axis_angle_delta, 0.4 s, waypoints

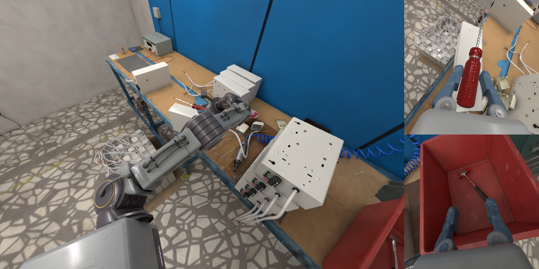R 645 -314 225, 74 7 -67, 11 -99 1, 50. L 395 533 247, -41 67 -62, 79 60 13, 29. Base. Head 67 53. Camera 189 68 714, 24 55 -80, 92 -40 0

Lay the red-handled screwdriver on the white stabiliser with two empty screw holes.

right position: 0.0 0.0 0.0; rotation: 0.17 0.96 -0.22 1.0
left position: 0.1 1.2 -0.3; rotation: 0.19 0.00 0.98 1.6; gripper: 0.0
base: 0.0 0.0 0.0
